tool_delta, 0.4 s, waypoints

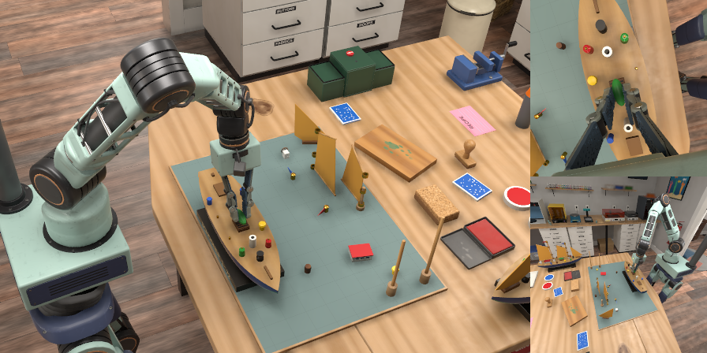R -26 1115 1064, 7 99 -15, -91 0 -41, 17. Base. Camera 1254, 2 69 73, 100 -3 0

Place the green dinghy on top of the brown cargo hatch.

R499500508499501500483
